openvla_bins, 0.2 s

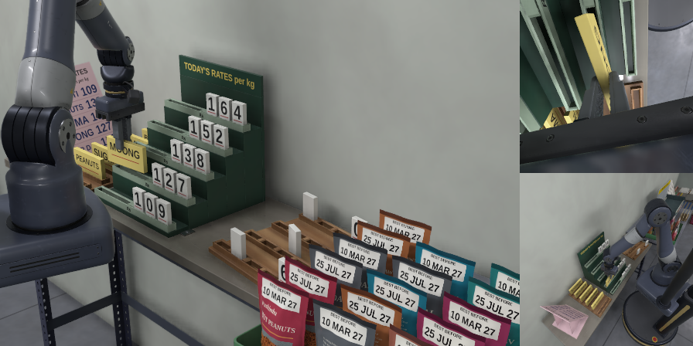R -326 -71 1880, 1 93 37, -65 29 -70, 11. Base. Camera 762, -2 -93 -37

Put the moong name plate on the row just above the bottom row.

136 130 128 128 146 135 0 128 128 128
